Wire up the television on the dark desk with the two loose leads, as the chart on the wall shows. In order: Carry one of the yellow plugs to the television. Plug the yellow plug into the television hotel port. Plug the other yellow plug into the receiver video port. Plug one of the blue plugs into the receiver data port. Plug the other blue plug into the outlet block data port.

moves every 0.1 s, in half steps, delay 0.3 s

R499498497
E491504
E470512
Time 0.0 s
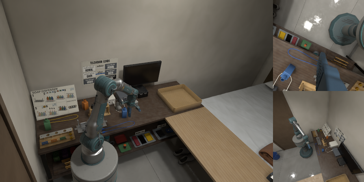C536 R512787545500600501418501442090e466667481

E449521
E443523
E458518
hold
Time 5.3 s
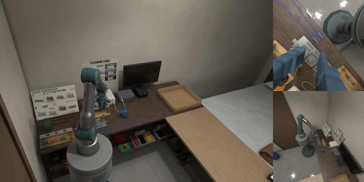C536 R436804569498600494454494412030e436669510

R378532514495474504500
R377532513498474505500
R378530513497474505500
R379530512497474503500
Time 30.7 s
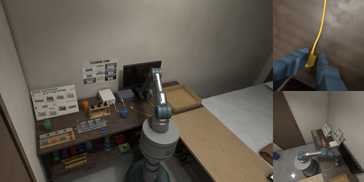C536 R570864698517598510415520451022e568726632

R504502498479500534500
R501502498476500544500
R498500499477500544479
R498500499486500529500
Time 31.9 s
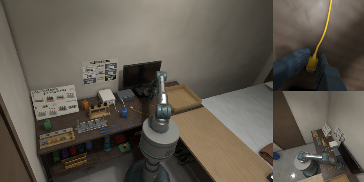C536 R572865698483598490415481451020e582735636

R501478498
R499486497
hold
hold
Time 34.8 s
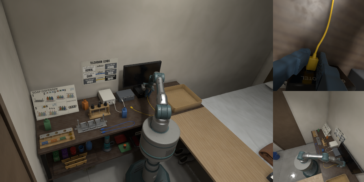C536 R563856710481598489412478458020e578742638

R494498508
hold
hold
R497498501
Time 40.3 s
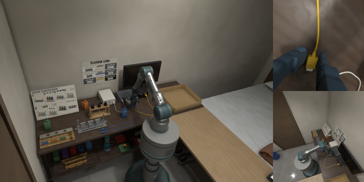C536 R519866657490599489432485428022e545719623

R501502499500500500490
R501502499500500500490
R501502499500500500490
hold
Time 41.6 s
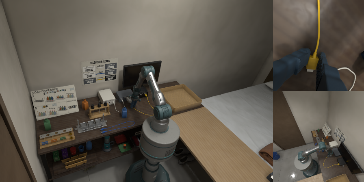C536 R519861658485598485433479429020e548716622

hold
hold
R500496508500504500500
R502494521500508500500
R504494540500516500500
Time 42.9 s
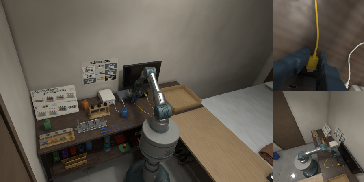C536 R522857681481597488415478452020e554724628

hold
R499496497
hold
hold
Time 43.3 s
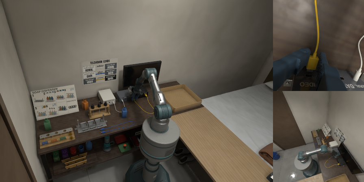C536 R522857687480597490412477458020e555726629

hold
R498498499
R497498501
R494498504
R494498504
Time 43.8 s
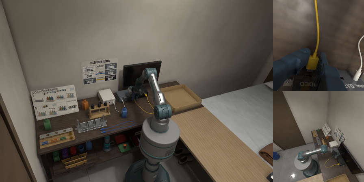C536 R522857687480597490412477458020e555726629

R496498505
R498496506
R498496506
R496498505
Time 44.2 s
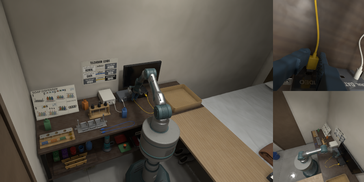C536 R521857688480597490412477458020e554727630

R496498505
R495500507
R495500507
R494500508500500500500
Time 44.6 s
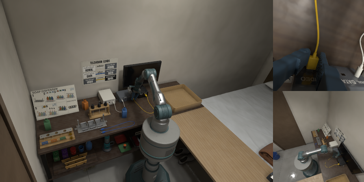C536 R521857690480597490412477458020e554729630

R493500510
R493500512
R493500512
R493500510
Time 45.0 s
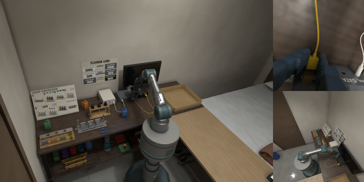C536 R520856690480597489412477458020e554730630

hold
hold
R497500501
R500500496
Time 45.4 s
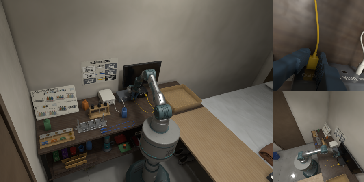C536 R520856691480597489412477458020e554731631

R501500494
hold
hold
hold
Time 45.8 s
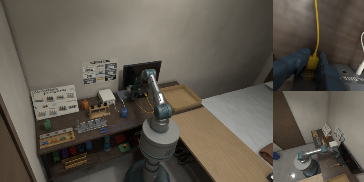C536 R520857691480597490412477458020e554730630

R499500497498500499510
R499500497498500499508
hold
hold
hold
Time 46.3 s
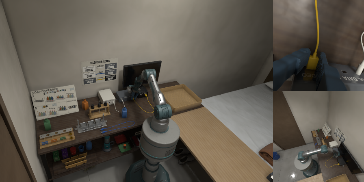C536 R520857691480597489412477458028e554730630

R500494496
hold
R500494496
hold
hold
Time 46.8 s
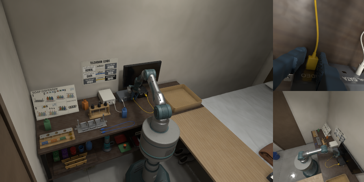C536 R520856691480597489412477458028e554730630

hold
R504480495
R508462492
R509444489
R508428486500500500512
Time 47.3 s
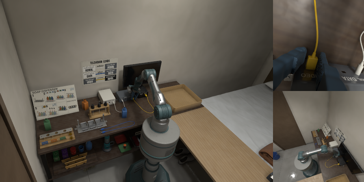C536 R520855691480597489412477458028e554728630

R500410480501496498500
R488404467502490496500
R466434434502478495500
R447472402503464493500
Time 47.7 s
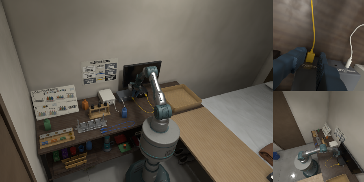C536 R522840688480597490412478457040e556716625

R437492389504458493500
R437492388504458493500
R440490388505460494500
R440490388505460494500
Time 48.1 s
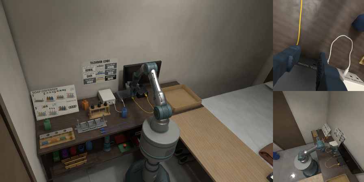C536 R511832670487599489424483437040e548703613

R440492389506460495500
R440492389506458495500
R440492389507458496500
R439492390508460498500
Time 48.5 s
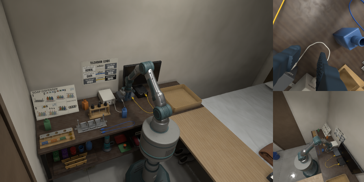C536 R498830646495600492446491416040e538695600

R440492391508460499500
R440492392506460498500
R438492392506460500500
R439494391508460501500
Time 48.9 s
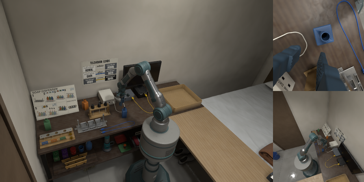C536 R484829621500600498475498403040e529690584

R438492392508460501500
R440492391506460502500
R440492392506458502500
R438494395508458503500
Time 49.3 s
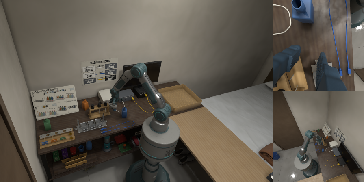C536 R470828597500600505505505400040e521687569

R439506396507460504500
R445526403505464504500
R463566436503476503500
R484600470501488503500
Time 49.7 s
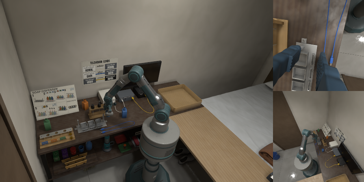C536 R457828574497599511536512407040e515688554

R496606491
R501590498
R504564500
R506542501
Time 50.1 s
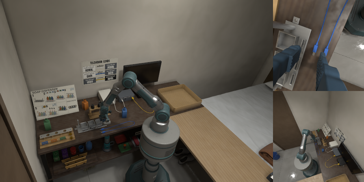C536 R451847564494599513547514413040e502701550

R504520500
R502506501
hold
hold
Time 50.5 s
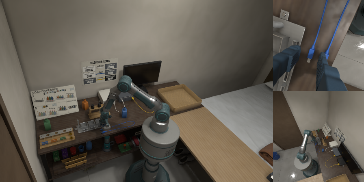C536 R451857564494599512547514413040e497708551

hold
hold
R504496500
R505496503
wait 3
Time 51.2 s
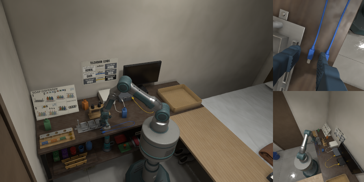C536 R451857564494599512547514413040e497708551

R502510501500500500472
R503524504
R502532505
R501530507
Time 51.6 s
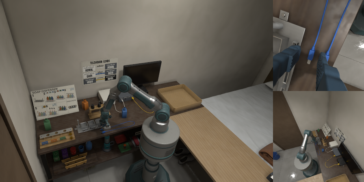C536 R451858565494599512547514413040e496709551

R504524505500502500500
R502516501
hold
R503508499500500500504
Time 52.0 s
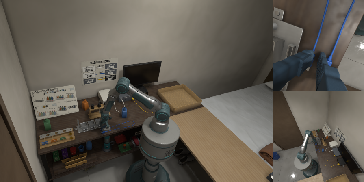C536 R451865566494599512546514412011e493714553

R502508501
R501506503
R499506506
R496508512
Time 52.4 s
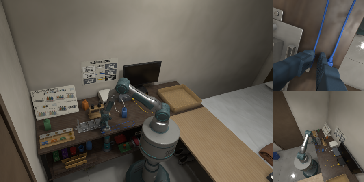C536 R451865566493599513546515412011e493714552

R495510513
R496512512
R501512507
R503508504496500498500
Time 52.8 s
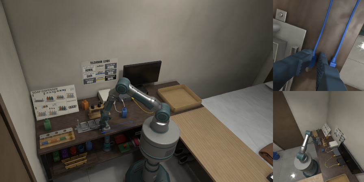C536 R449864569493599513546515412016e493715554

R505506503488500493500
R505506503479500489500
R504506502472500485500
R502504501466500482500
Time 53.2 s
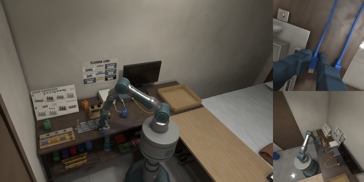C536 R449866570496600509546510412016e493716557

R502504501466500483492
R502504501479500489492
R501508503490500497492
hold
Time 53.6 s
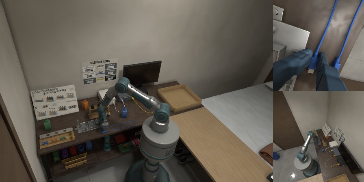C536 R449865570509599485546483413015e492721565

hold
R501502503
R501496503
R501484503
R500472504
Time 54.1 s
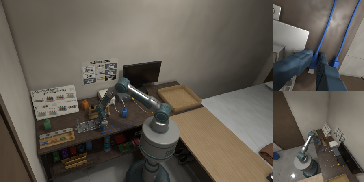C536 R449865570510598483545480413014e492722566

R501470503
R503476499
R504486497
hold
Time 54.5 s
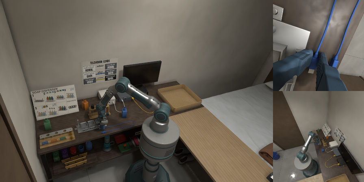C536 R449862570510598481545479413014e494720567

hold
R503494499
R504478500
R509460504502502501500
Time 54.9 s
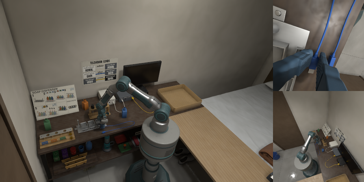C536 R449860570510598481545479413014e494718566

R531444515502508501500
R554434526500516500500
R578426537500522500500
R591426543501526498500
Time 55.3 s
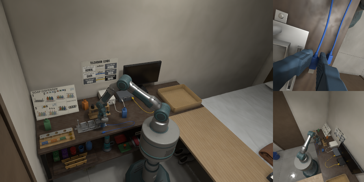C536 R452853571509598482543480412014e498712566

R596428546501528498500
R597428547501530498500
R598426545500530498500
R598426545502528498500
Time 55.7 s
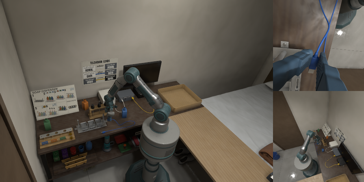C536 R470837581504598481526480405014e514694571

R597428547502528496500
R597428548502528496500
R598428548502528498500
R598426547502528498500
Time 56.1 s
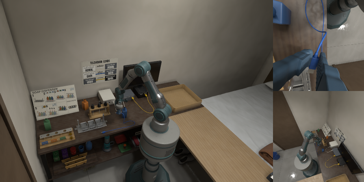C536 R491822591500598481504481402014e535680572

R597426546500528496500
R597428547501528496500
R597430553502530498500
R594434557501532498500
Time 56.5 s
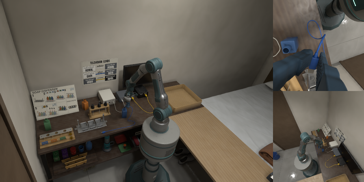C536 R512806602496598482483481403014e555670568

R588448572501536496500
R573470589502542495500
R539510601503542496500
R503546606502540496500
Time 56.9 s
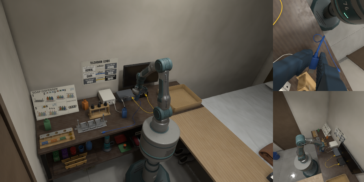C536 R532792615492598484459482411014e569666562

R471572597502534496500
R453584584503528497500
R444590575504524499500
R441590570506522500500
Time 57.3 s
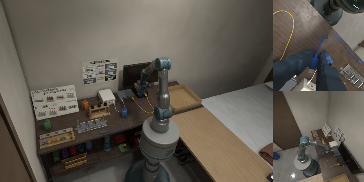C536 R534800637490599486434483426014e565672580

R439590569504522501500
R439592569504522501500
R439592569504522501500
R440592570504522501500
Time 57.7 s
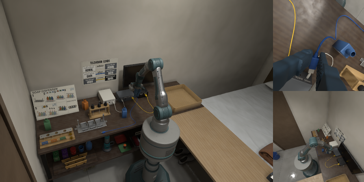C536 R522820653489599489422485439014e555687600

R442588565503520499500
R447582560502518501500
R461572545504512502500
R474562530504508502500
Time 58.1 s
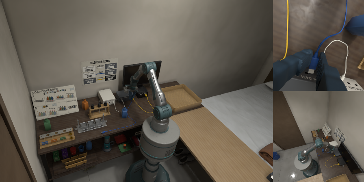C536 R509840668489599492413486452014e545707615

R484550519
R490540513
R496522505
hold
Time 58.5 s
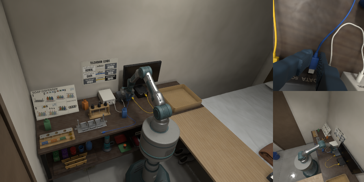C536 R503854676488599493410486458014e541721621

hold
hold
hold
R499498497
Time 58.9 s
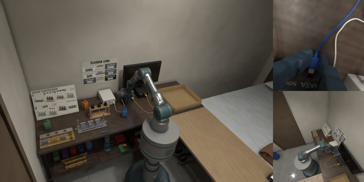C536 R503857677487599494410486458014e540723622

R497498497
hold
hold
hold
R500496500
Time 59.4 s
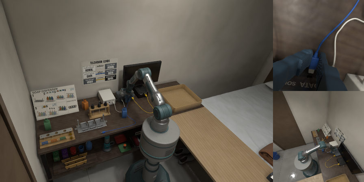C536 R502857677488599494410486458014e540724622

R498496504
R496496505501500503500
R496496505
R498496504
R498498504
R498498505
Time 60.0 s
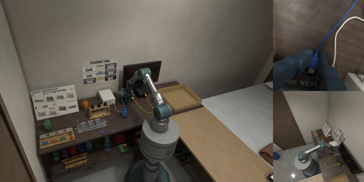C536 R502857678487599494411485458014e540724623

R497498507
R497498507
R497498507
R494498508
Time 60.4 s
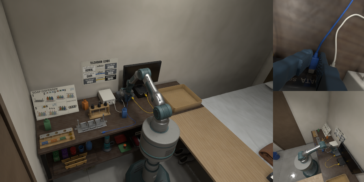C536 R501857679486599494411485458014e540725623

R493498510
R495498511
R494498513
R494498515
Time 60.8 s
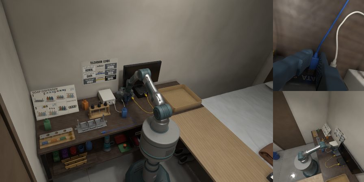C536 R500857681487599494411485458014e539727624

R491498516
hold
hold
R498498504
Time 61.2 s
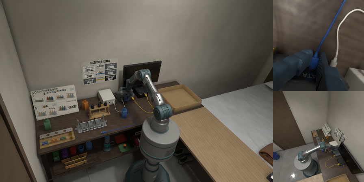C536 R500857682487599493411485458014e539728624

R501498498
R502498496
hold
hold
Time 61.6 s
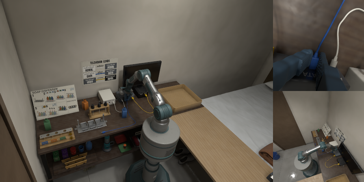C536 R500857682487599494411485458014e539728624

hold
R501498498500500500510
R500498500500500500508
hold
hold
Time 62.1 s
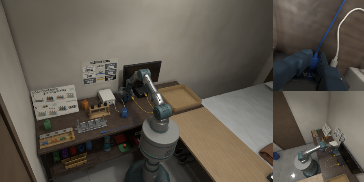C536 R500857682486599494411485458014e539727624

R501498498
R499496497
R500494496
hold
hold
